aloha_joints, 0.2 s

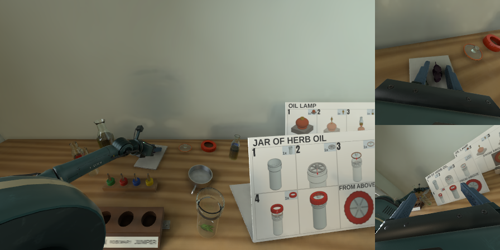R joints -10 44 61 111 -52 88 -19, 326 -410 309, 60 80 -7, 72 -57 -39, 110. L joints -2 63 -6 95 -125 31 10, 533 481 24, 81 -3 -58, -3 -100 1, 39. Torso joints 346. Base. Head 30 30. Camera 108 45 499, 75 43 -50, 50 -87 0
[-0.034, 1.105, -0.099, 1.654, -2.182, 0.539, 0.171, 0.35, -0.172, 0.771, 1.066, 1.937, -0.915, 1.541, -0.339, 1.00, 0.346, 0.000, 0.000, 0.000, 0.524, 0.522]

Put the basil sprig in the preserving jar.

[-0.036, 1.105, -0.098, 1.655, -2.182, 0.539, 0.171, 0.32, -0.172, 0.771, 1.066, 1.936, -0.915, 1.541, -0.339, 1.00, 0.346, 0.000, 0.000, 0.000, 0.523, 0.522]
